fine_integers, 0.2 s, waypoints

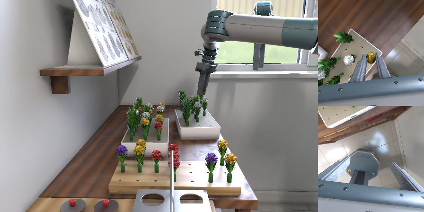R 412 -79 301, 0 0 -100, 0 -100 0, 128. L 685 -43 157, 21 -5 -98, -24 -97 0, 26. Base. Camera 201 1231 401, 49 -84 -23, -86 -50 -1
41192,-7907,30056,31407,3,58,12800,68520,-4305,15661,30808,-3680,3314,2605,0,0,0

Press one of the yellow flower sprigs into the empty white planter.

41201,-7849,30062,31405,-4,-15,12800,68562,-4169,15547,30817,-3681,3314,2287,3,-6,-8
